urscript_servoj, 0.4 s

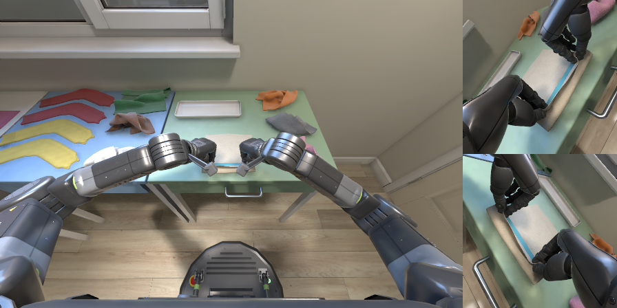R joints 44 30 -50 124 -150 85 -145, 436 -54 797, 3 2 -100, 87 48 4, 0, tips 13 39 125, 21 51 126, 5 49 127, -13 47 122, -28 49 110. L joints 56 41 -65 125 36 -76 46, 436 78 798, 3 -2 -100, -88 47 -3, 0, tips 12 -41 125, 22 -48 125, 4 -51 126, -13 -48 122, -27 -49 110. Torso joints 214. Base. Head 0 48. Camera 129 0 1290, 58 0 -82, 0 -100 0
servoj([0.7635, 0.5216, -0.8763, 2.1587, -2.6206, 1.4822, -2.5329]) # right
rq_move(255) # right
set_thumb([0.013, 0.039, 0.125]) # right
set_index([0.021, 0.051, 0.126]) # right
set_middle([0.005, 0.049, 0.127]) # right
set_ring([-0.013, 0.047, 0.122]) # right
set_little([-0.028, 0.049, 0.110]) # right
servoj([0.9849, 0.7139, -1.1261, 2.1833, 0.6289, -1.3264, 0.8012]) # left
rq_move(255) # left
set_thumb([0.012, -0.041, 0.125]) # left
set_index([0.022, -0.048, 0.125]) # left
set_middle([0.004, -0.051, 0.126]) # left
set_ring([-0.013, -0.048, 0.122]) # left
set_little([-0.027, -0.049, 0.110]) # left
set_torso([0.214])
set_base([0.000, 0.000, 0.0000])
set_head([0.0012, 0.8368])

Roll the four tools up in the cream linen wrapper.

servoj([0.8352, 0.4994, -0.8937, 2.0642, -2.5258, 1.4989, -2.5689]) # right
set_thumb([0.016, 0.054, 0.121]) # right
set_index([0.020, 0.042, 0.123]) # right
set_middle([0.005, 0.043, 0.124]) # right
servoj([1.0310, 0.6738, -1.1253, 2.0883, 0.7226, -1.3474, 0.7351]) # left
set_thumb([0.016, -0.055, 0.120]) # left
set_index([0.020, -0.040, 0.122]) # left
set_middle([0.004, -0.047, 0.124]) # left
set_ring([-0.013, -0.047, 0.122]) # left
set_torso([0.215])
set_base([0.000, 0.000, 0.0002])
set_head([0.0030, 0.8374])
